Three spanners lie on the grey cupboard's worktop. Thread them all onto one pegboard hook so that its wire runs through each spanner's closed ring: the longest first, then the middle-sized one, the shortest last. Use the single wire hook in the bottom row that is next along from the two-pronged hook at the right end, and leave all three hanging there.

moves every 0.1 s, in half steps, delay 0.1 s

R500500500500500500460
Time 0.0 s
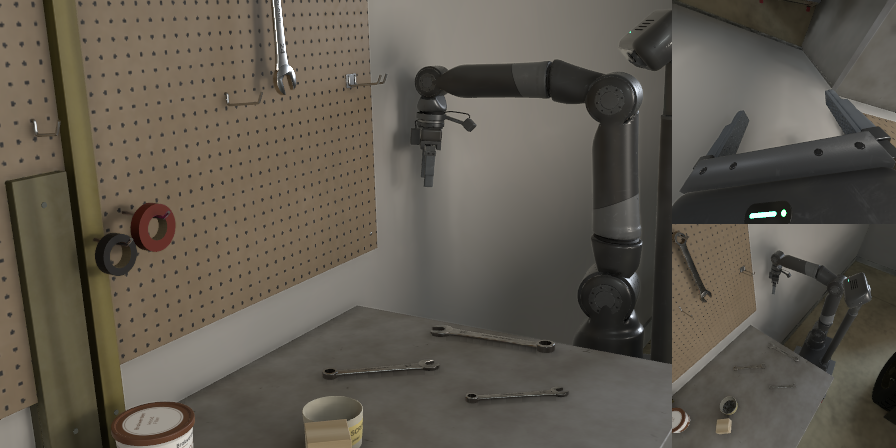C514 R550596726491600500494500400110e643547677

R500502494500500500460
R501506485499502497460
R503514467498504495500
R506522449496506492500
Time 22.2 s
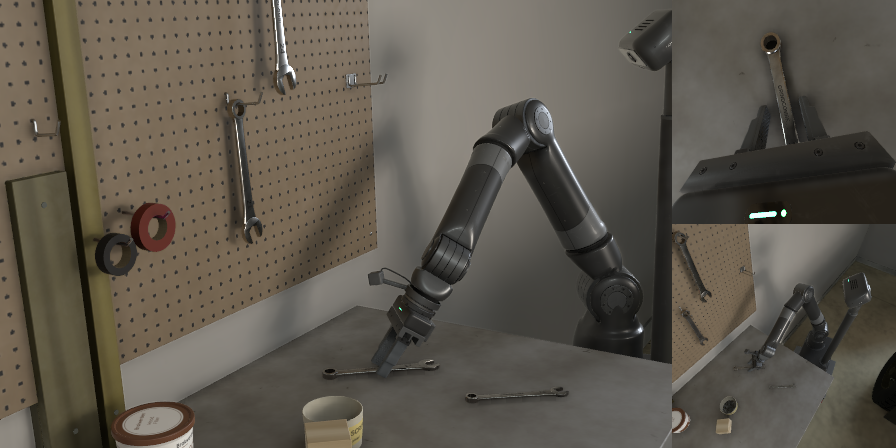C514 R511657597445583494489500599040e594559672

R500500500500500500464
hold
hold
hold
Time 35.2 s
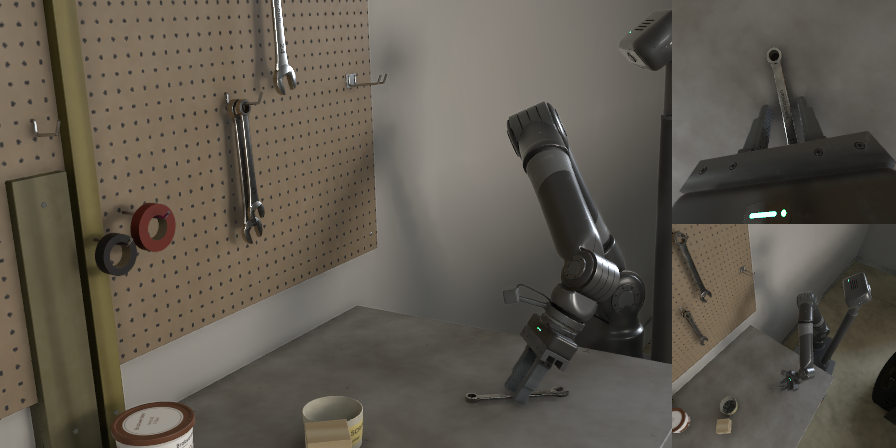C514 R565657564446584497493500600038e597560655

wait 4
R499500502500500500462
hold
hold
R498498499
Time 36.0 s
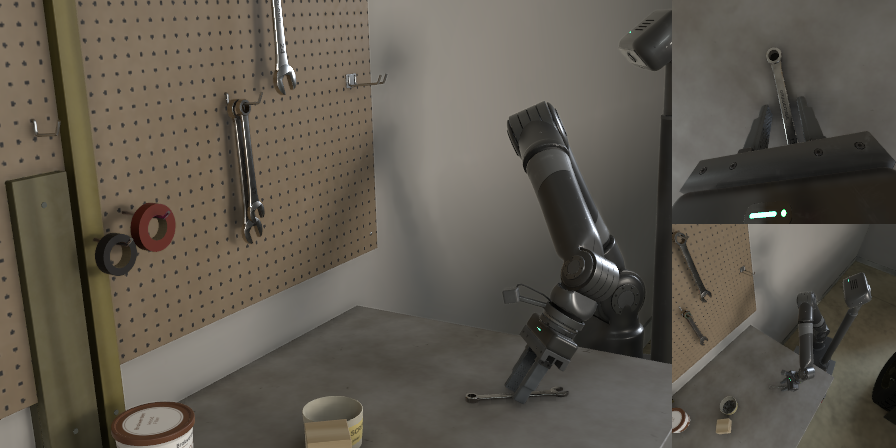C514 R565657565446584497493500600034e597560655

hold
hold
hold
hold
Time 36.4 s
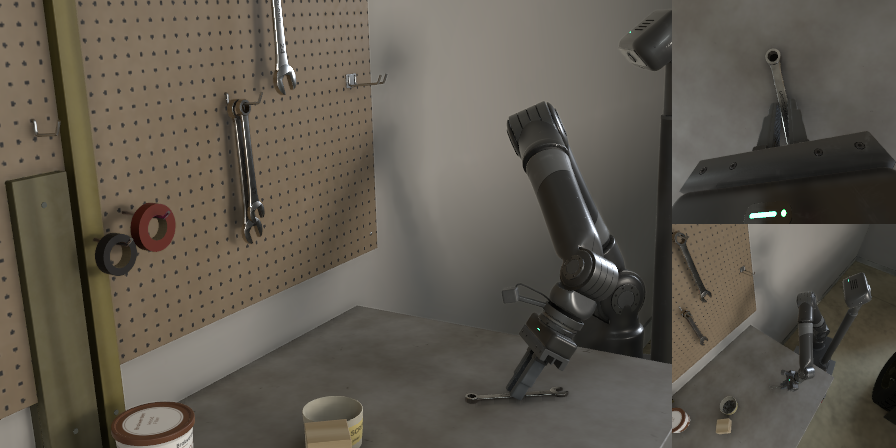C514 R565657565446584497493500600012e597560655

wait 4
R500492500
R500482500
R497464501
R491448501501500503500
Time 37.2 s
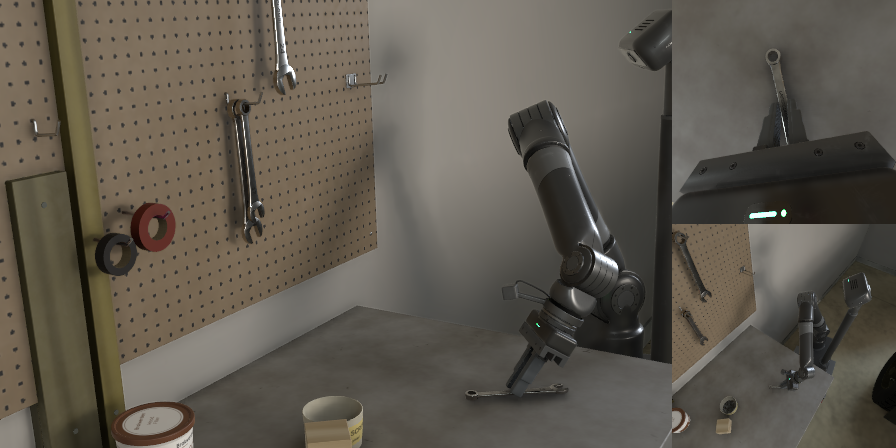C514 R565654565447584497493500600012e598560656

R478428503502500505500
R464414504506502508500
R450404508506502513500
R440402508507502515500
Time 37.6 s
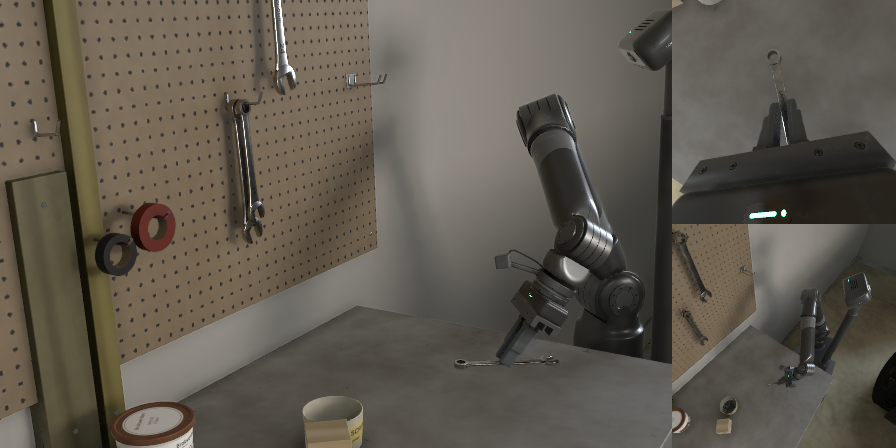C514 R560640565443582499494497600012e602557659

R430402511508502518500
R428400512510502519500
R429398515510502519500e501500504
R431398516508502518500
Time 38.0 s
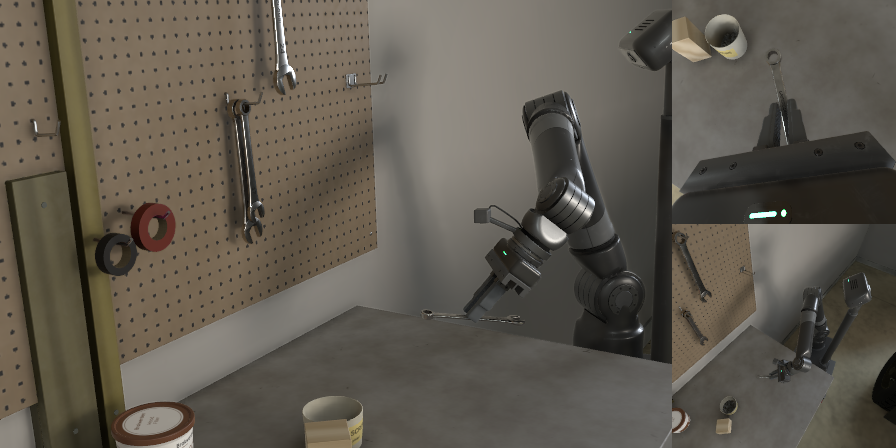C514 R546619568434575505496490599012e606555661

R430400517509500516500
R430398517509500516500
R431398520509502516500
R433398521507502517500
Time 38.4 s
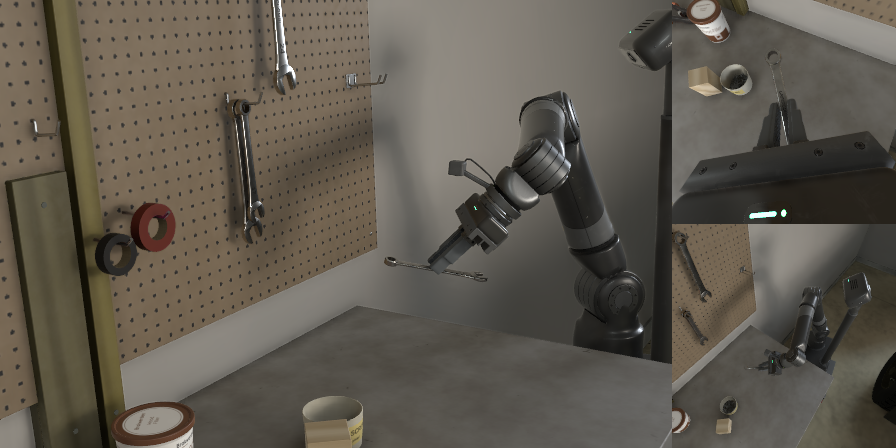C514 R532599571427567509498484599012e605555661

R434398523507500515500
R436398526507500515500
R436398526509500516500
R438396525507500517500
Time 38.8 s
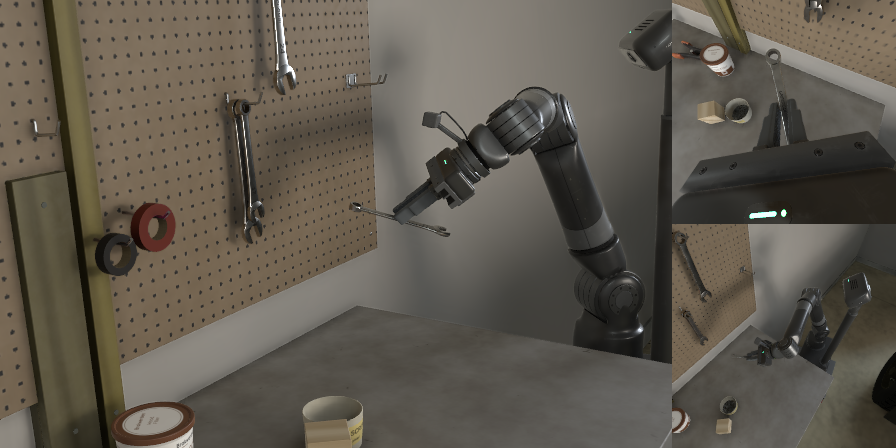C514 R519578576420559513500478598012e603556660

R437396528507500517500
R439396529507500517500
R438398531509500516500
R439398533507500517500
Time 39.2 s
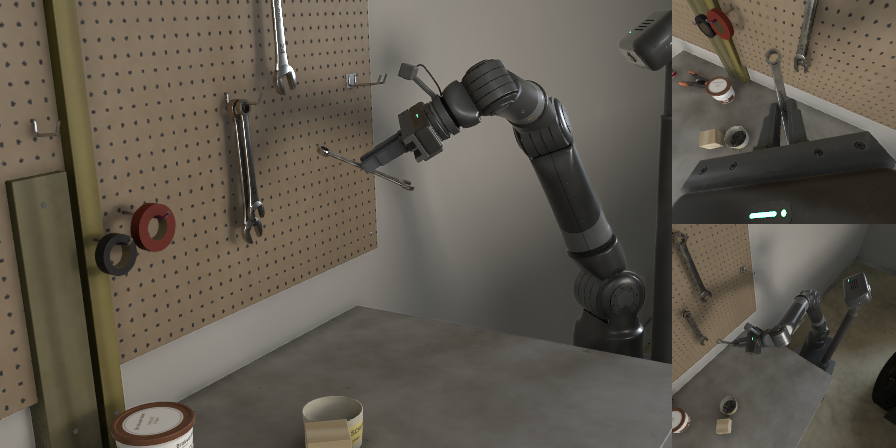C514 R506557581414549516503473596012e600558658

R443402535507500517500
R442414537507500515500
R445434534506498513500
R449452535502500511500
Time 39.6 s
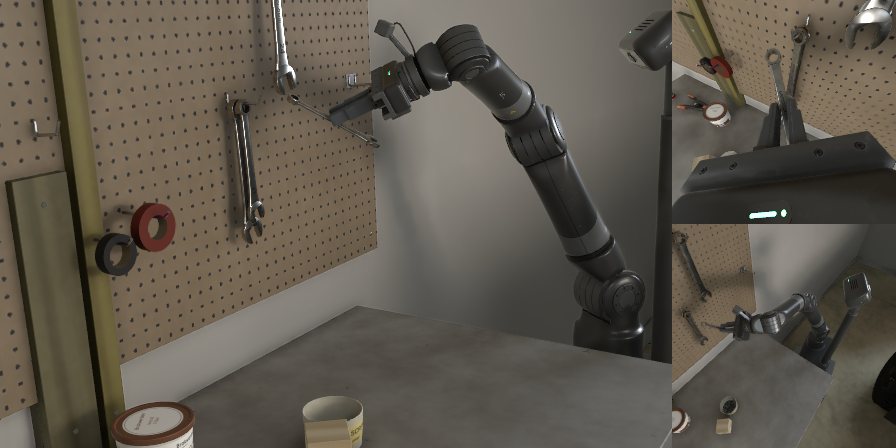C514 R494538588410539518505469595012e596561653

R459472530502500507500
R467490522
R477500517501500503500
R486502510
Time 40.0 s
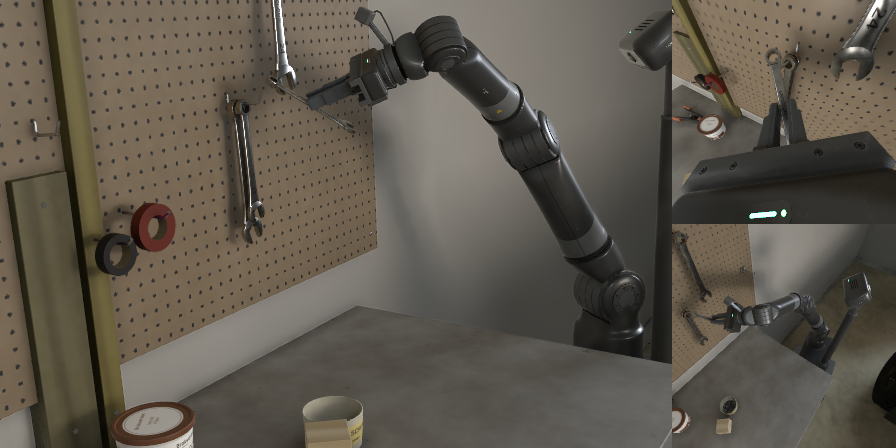C514 R486534594408536518506468595012e592563652

hold
R497500501
hold
hold
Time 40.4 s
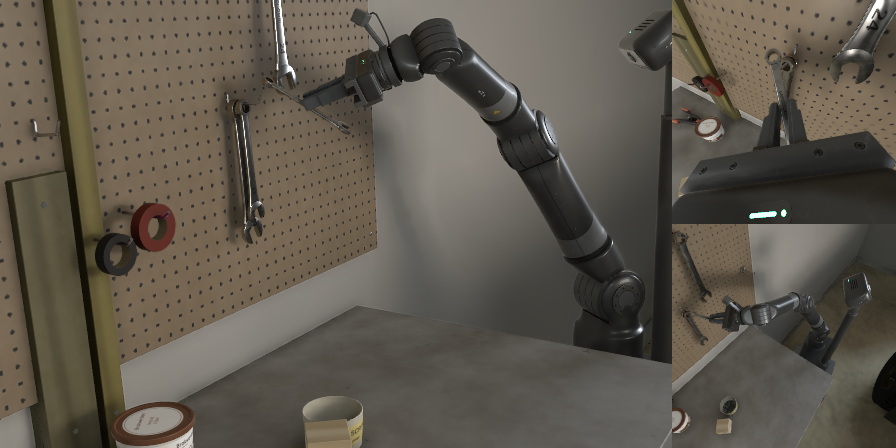C514 R485534595408535518507468595012e592563653

hold
R497504501
R494508504
R489514507
R489514507
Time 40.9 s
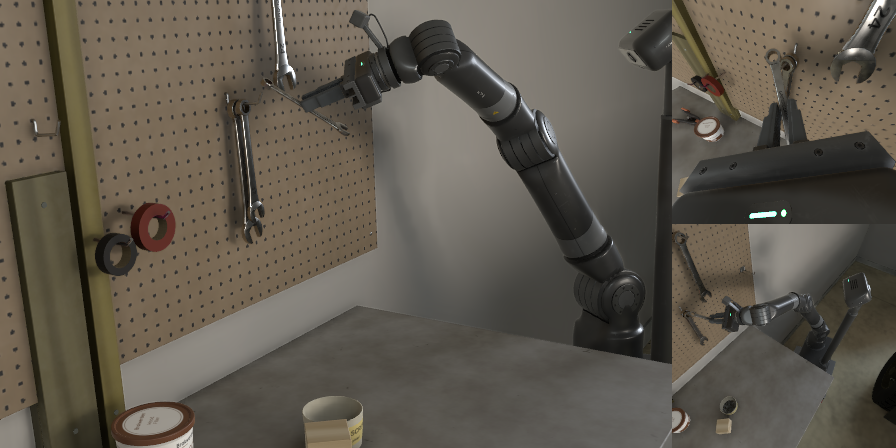C514 R484535595408535518507468595012e591563654

R487516506
R490514505501500503500
R487518506505500510500
R487520508510502519500
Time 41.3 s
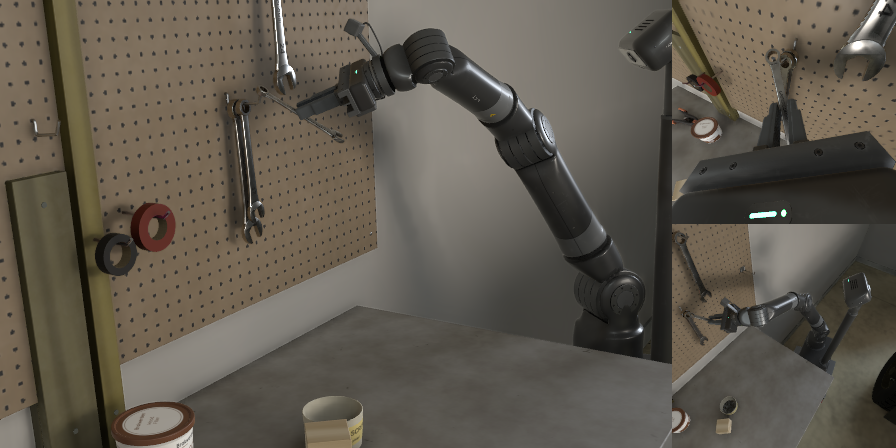C514 R482538596408534518507468594012e591563656

R484524509515504524500
R487524508516504527500
R485524507516504527500
R484520509513504528500e500498511
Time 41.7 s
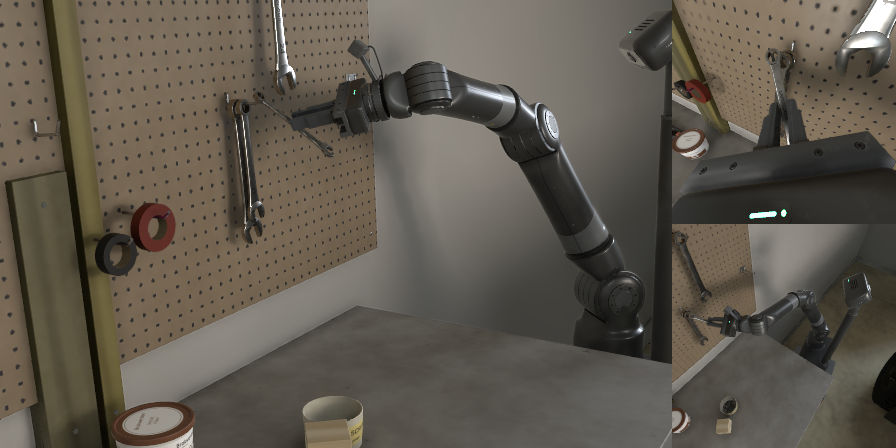C514 R479543598404518522514461591012e595560660

R480518510513506530500
R478516509511508534500
R478512503509510535500
R478512503502510535500
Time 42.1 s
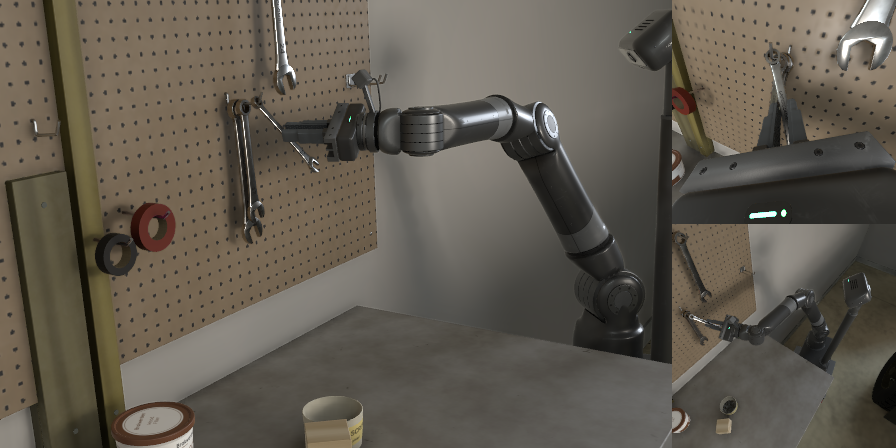C514 R475546600403498526524457587012e594560661

R479512499495510532500
R479512494489512532500
R477508494486512533500
R475508493485512535500
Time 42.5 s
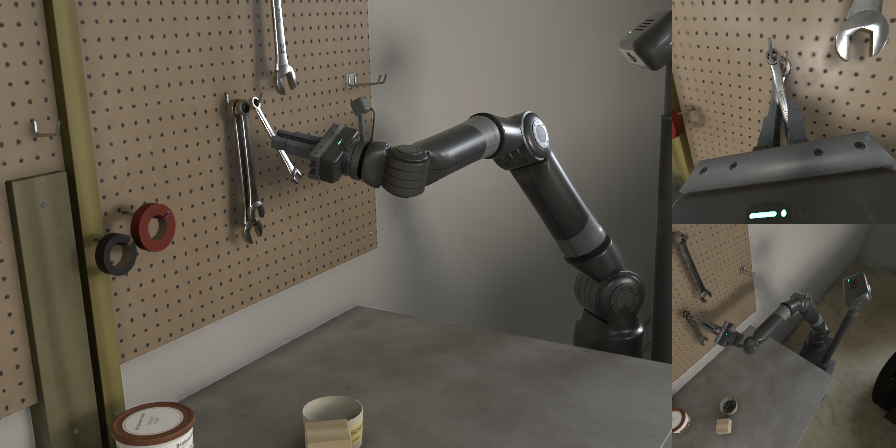C514 R470549600410474534542467585012e587565657

R477506494485512535500
R477508492486512533500
R478506496487512531500
R478504496488510528500
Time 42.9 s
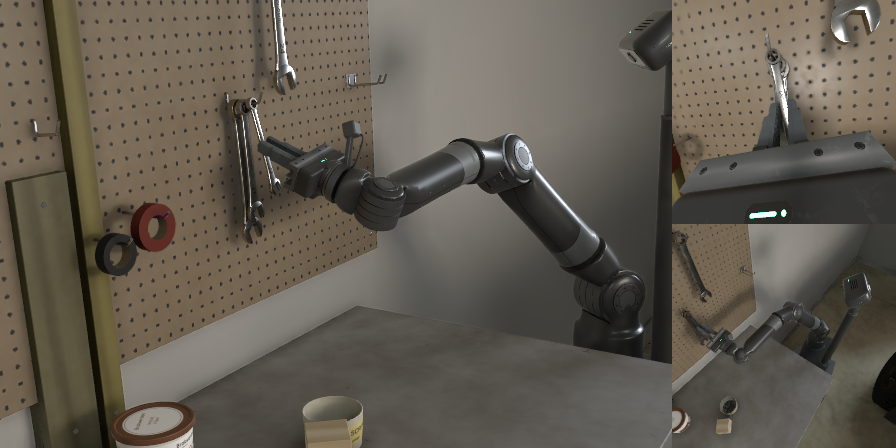C514 R466551598421458545554487583012e577575648

R485504499492506516500
R491504501497502508500
hold
R497502501
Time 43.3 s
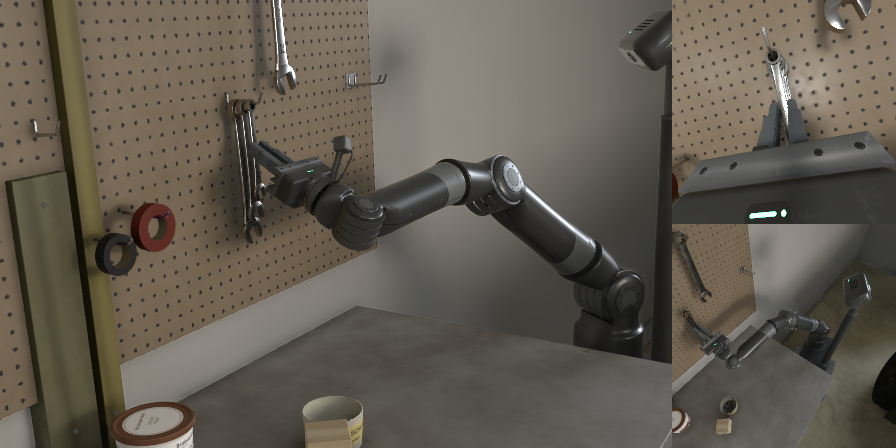C514 R463551598429451551559500581012e572583642

hold
hold
R500502500498500499522
hold
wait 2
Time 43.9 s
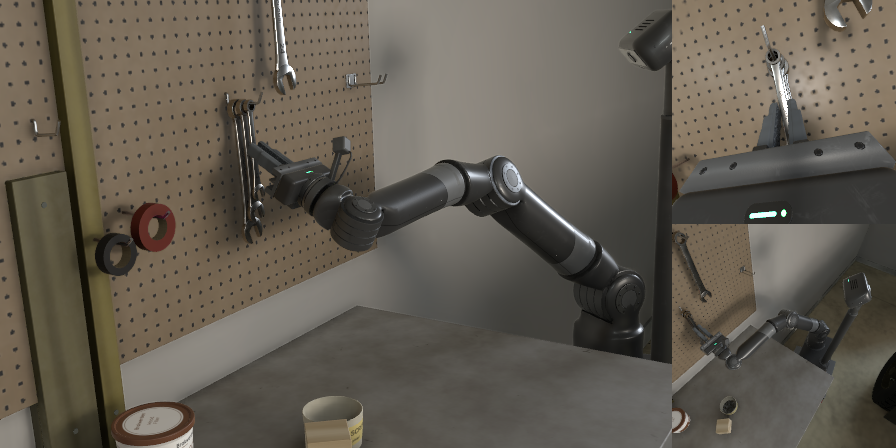C514 R462552598429451551558500581012e571583642

hold
hold
hold
hold
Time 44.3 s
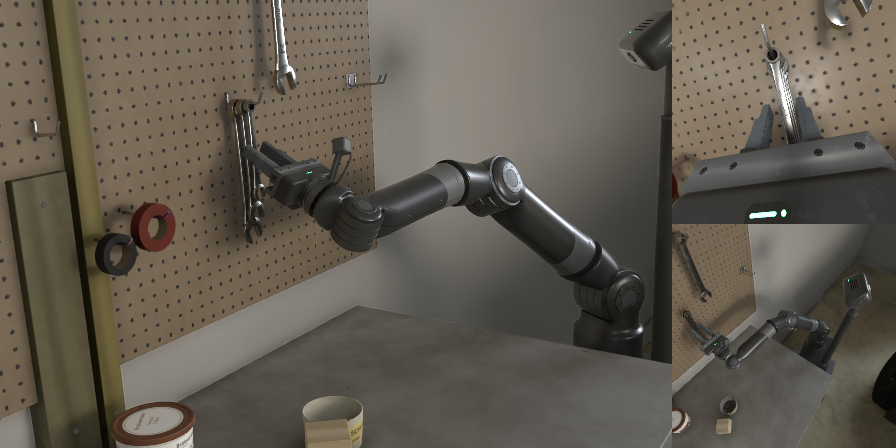C514 R462552598429451551558500581034e571583642

R505500498
R511500493
R525504483
R540508472
R555510460
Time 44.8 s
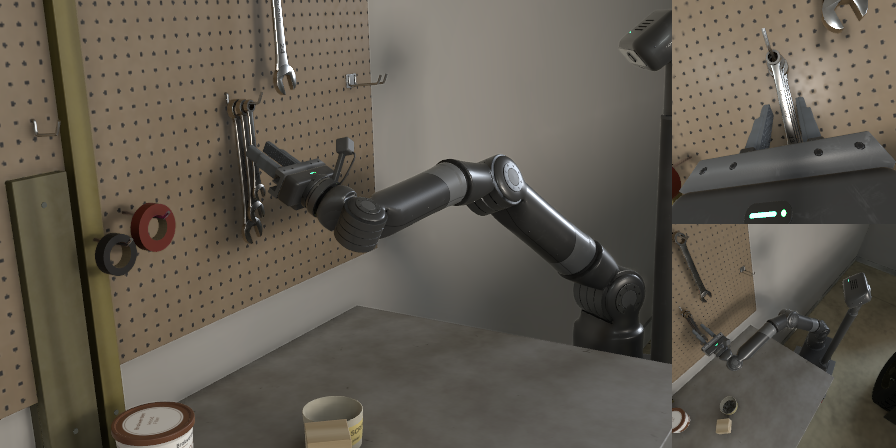C514 R464552596429451551559500581034e572583641

R564512453
R566512452
R560512456
R549510464
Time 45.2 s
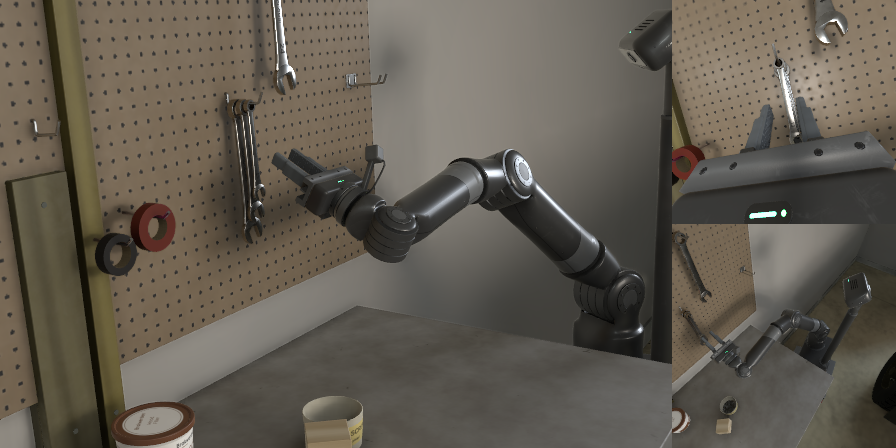C514 R476555587429451551558500581034e576580639

R534506476
R520502486
R508500496
hold
